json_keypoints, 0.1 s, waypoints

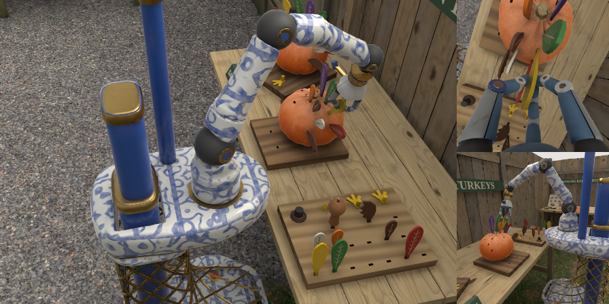R 514 192 271, -2 37 -93, 99 -11 -6, 2, tips 0 -12 146, 7 3 145, -4 4 143. Base. Camera -123 -958 1230, 16 72 -68, 98 -22 0
{"arm": {"points": [515.6, 147.4, 382.9, 502.8, 192.8, 272.1, 524.2, 190.5, 270.7], "thumb": [0.0, -12.5, 146.1], "index": [7.1, 3.1, 145.2], "middle": [-4.4, 4.3, 142.9]}, "base": [0.0, 0.0, 0.000]}

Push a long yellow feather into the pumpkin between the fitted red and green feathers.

{"arm": {"points": [513.0, 158.2, 367.9, 499.5, 203.7, 257.1, 522.1, 201.3, 255.7], "thumb": [-1.0, 6.6, 135.0], "index": [1.2, -6.9, 140.2], "middle": [6.7, -12.6, 129.9]}, "base": [0.4, -0.4, 0.000]}
